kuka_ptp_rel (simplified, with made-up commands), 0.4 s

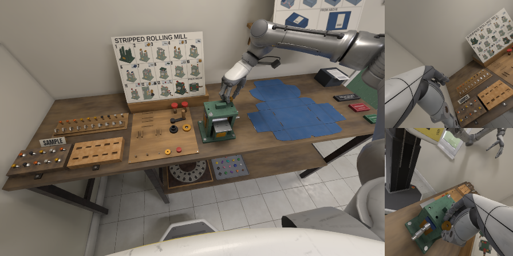R joints 76 67 -72 94 129 -73 -74, 606 -256 175, 1 0 -100, -34 94 0, 21, tips 16 32 134, 26 69 135, 7 69 135, -11 43 71. L joints -2 89 48 122 95 -97 32, 435 516 445, 0 0 -100, -100 0 0, 104, tips 9 10 133, 25 -112 135, 6 -113 135, -11 -113 131. Torso joints 718. Base. Head -9 51. Camera 129 -11 602, 61 -10 -78, -16 -99 0

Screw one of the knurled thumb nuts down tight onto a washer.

R: PTP_REL {A1 -0.03, A2 0.07, A3 0.21, A4 -0.12, A5 0.29, A6 -0.65, A7 -1.06}
R: GRIP(2.0)
R: SET_thumb({thumb_x 1.3, thumb_y 21.3, thumb_z -7.8})
R: SET_index({index_x -1.8, index_y -11.3, index_z -3.3})
R: SET_middle({middle_x -0.4, middle_y -9.1, middle_z -3.7})
R: SET_ring({ring_x 0.0, ring_y 0.1, ring_z -2.3})
L: PTP_REL {A1 0.05, A2 -0.05, A3 0.41, A4 0.24, A5 0.16, A6 -0.34, A7 0.21}
SET_base({forward 0.0, left 0.0, turn_left -0.05})
